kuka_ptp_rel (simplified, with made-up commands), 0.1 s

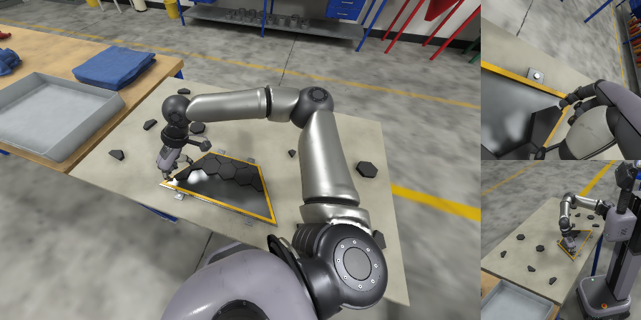R joints 101 29 84 104 -64 -65 -40, 399 63 33, 6 -15 -99, -33 93 -16, 43, tips 12 1 105, 13 78 105, 5 36 62, -8 34 55. Torso joints 673. Base. Head -21 58. Camera 116 -26 471, 50 -19 -85, -36 -93 0

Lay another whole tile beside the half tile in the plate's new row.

PTP_REL {A1 0.19, A2 0.90, A3 -0.02, A4 -1.40, A5 0.52, A6 0.12, A7 0.26}
GRIP(44.6)
